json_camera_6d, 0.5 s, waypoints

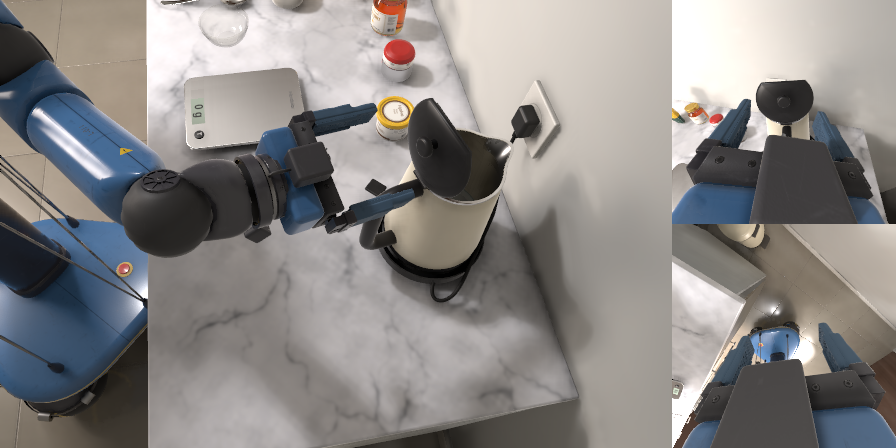R -323 329 385, -3 44 90, -57 73 -38, 94. L 47 -72 510, 87 -28 40, 37 92 -16, 90. Camera 1645, 3 -44 -90
{"right": {"position": [-0.323, 0.329, 0.385], "rotation": [0.818, 0.527, -0.228, -0.574, 0.726, -0.379], "gripper": 0.094}, "left": {"position": [0.047, -0.072, 0.510], "rotation": [0.324, -0.286, -0.902, 0.371, 0.915, -0.157], "gripper": 0.090}}

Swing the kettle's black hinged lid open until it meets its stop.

{"right": {"position": [-0.323, 0.329, 0.385], "rotation": [0.819, 0.527, -0.229, -0.574, 0.726, -0.379], "gripper": 0.094}, "left": {"position": [0.009, -0.061, 0.489], "rotation": [0.324, -0.286, -0.902, 0.373, 0.915, -0.155], "gripper": 0.094}}
